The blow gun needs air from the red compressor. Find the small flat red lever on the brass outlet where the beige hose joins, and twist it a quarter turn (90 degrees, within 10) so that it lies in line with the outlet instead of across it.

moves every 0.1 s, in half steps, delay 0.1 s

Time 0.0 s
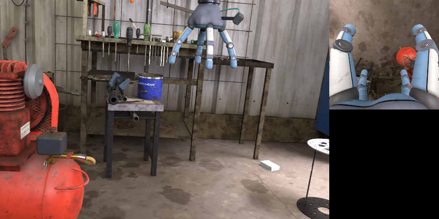C513 R529514470500600500400500494150t500414647i586500647m500586647r414500647e529443404

hold
R500502500
R500510500e500510500
R500520500e500522500
R500530500e500532500
R500538500e500538500
R500548500e500542500
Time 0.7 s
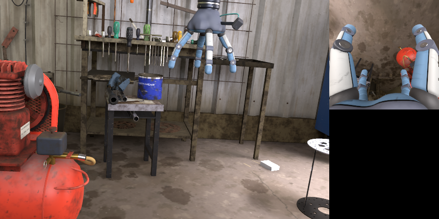C513 R529518470500600500400500494150t500414647i586500647m500586647r414500647e529447404

R500556500e502544499
R500552500e502544499
R500546500e500544500
R500544500e500544500
R500544500e500544500
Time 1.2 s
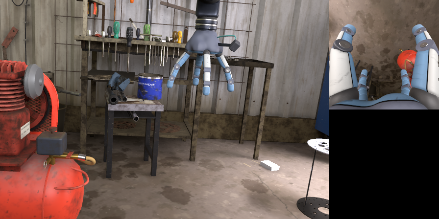C513 R529531470501600500400501494150t500414647i586500647m500586647r414500647e529459404

R500544500e498544501
R500544500e498542501
R500542500e498542501
R500542500e498542501
R500544500e498542501
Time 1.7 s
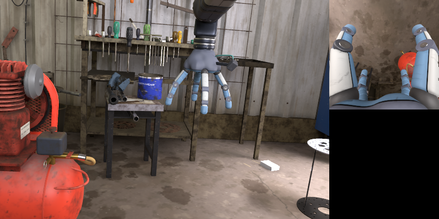C513 R529543470501600500400501494150t500414647i586500647m500586647r414500647e529471404

R500546500e500542500
R500544500e498542501
R500544500e498542501
R500544500e498542501
R502542499e498542501
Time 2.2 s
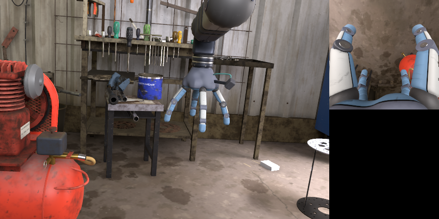C513 R529557470500600500400500494150t500414647i586500647m500586647r414500647e529484404

R500542500e498542501
R498544501e498542501
R500540500e496542501
R500532500e496542501
R500524500e498532501
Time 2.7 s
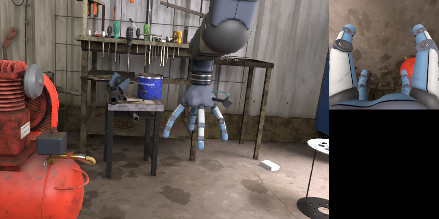C513 R529568470500600500400500494150t500414647i586500647m500586647r414500647e529496404

R500516500e500516500
Re500504500
hold
hold
R478500488500508500500
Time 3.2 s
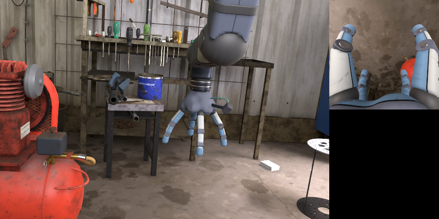C513 R529572470500600500400500494150t500414647i586500647m500586647r414500647e529500404

R451500475501518502500
R426500464501524502500
R414498459498530501500e486508467
R410496459498532501500e488508468
R409492457498532501500e485506473
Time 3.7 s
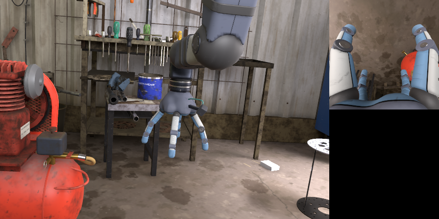C513 R511572462499600500401499515150t500414647i586500647m500586647r414500647e526502398

R407490455500532500500
R407492457500532500500
R409492457500532500500
R407492457500532500500
R407492457500532500500
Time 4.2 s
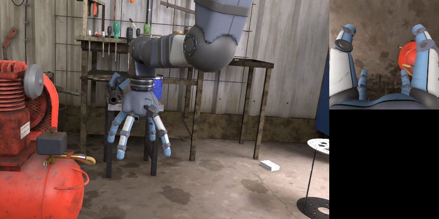C513 R486571451500600500411500545150t500414647i586500647m500586647r414500647e521503393

R407492457500532500500
R406492460500532500500
R408494459500530500500
R417492463500526500500
R434492468500524500500
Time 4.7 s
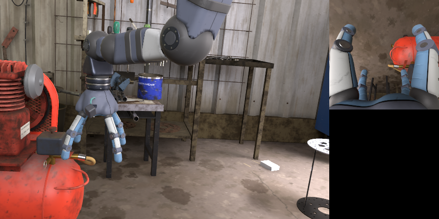C513 R463571440500600500426500567150t500414647i586500647m500586647r414500647e511500394

R451494477500518500500e476490503
R466494483500512500500e482494501
R481494491500508500500e487496498
R489496493e493498496
Re499498496
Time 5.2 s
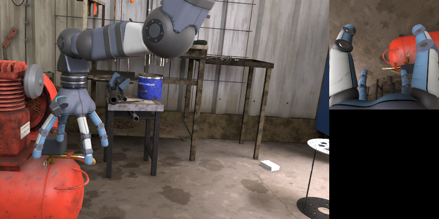C513 R450570434500600500438500578150t500414647i586500647m500586647r414500647e503498395

hold
hold
R500500500
R501504502
R500518506
R501534510
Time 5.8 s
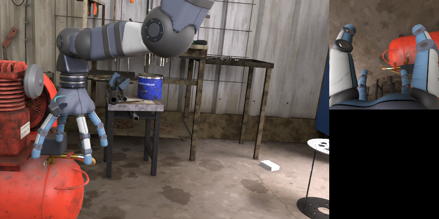C513 R450570434500600500438500578150t500414647i586500647m500586647r414500647e502498395

R498544513
R495550512
R493546511
R497536509
R502524506
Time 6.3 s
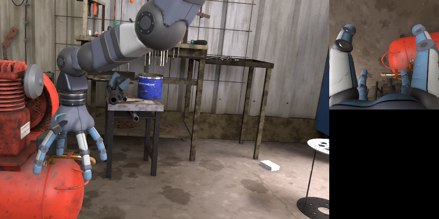C513 R449582437501600500438501578150t500414647i586500647m500586647r414500647e498494400

R506514505
R514506504
R520502504
R526500503
R528498504
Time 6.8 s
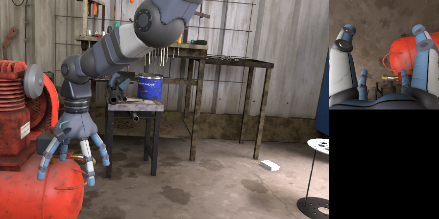C513 R451585439500600500438500578150t500414647i586500647m500586647r414500647e499494401

R534498508
R536496514m496498501
R533496519m495498501
R528496523m494498501
R521496527
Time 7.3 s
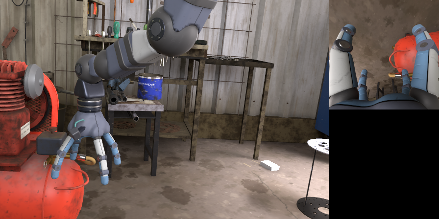C513 R459585441500600499437501578150t500414647i586500647m503586647r414500647e505497400

R517496528m493500500
R513496528m492501499
R508498525
R504498520m493503498
R500496515m494505498
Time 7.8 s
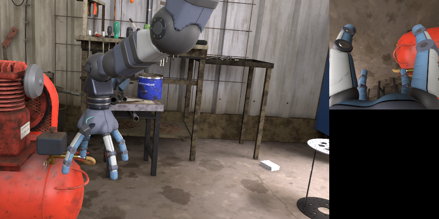C513 R463584447500600499437501577150t500414647i586500647m500582648r414500647e506496403

R499498511m495506498
Rm495508497
R500498508m495509497
Rm495510496
Rm495511496
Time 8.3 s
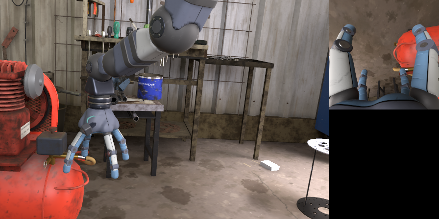C513 R463584448500600499437501577150t500414647i586500647m500581648r414500647e505496403

R498496507m495511495
R500488494m495511495
R504476480m496511495
R507450469m497510495
R509424462m502500500
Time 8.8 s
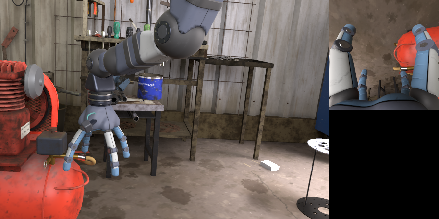C513 R464580445500600500437500578150t500414647i586500647m496591644r414500647e508498400

R511414453m504495502
R511418448m504493503
R509438455
R506460471
R502480487
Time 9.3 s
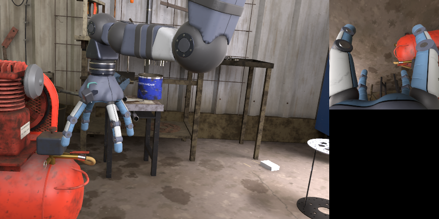C513 R467560433500600500438500578150t500414647i586500647m500587646r414500647e516503389

hold
hold
hold
hold
hold
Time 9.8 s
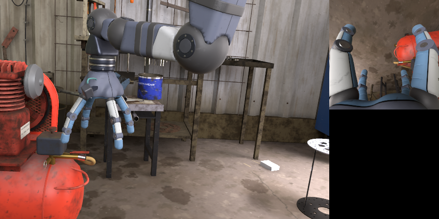C513 R467559432500600500438500578150t500414647i586500647m500586646r414500647e517503388

hold
hold
hold
hold
hold
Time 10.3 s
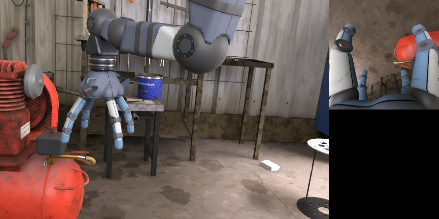C513 R467559432500600500438500578150t500414647i586500647m500586646r414500647e517503388

done
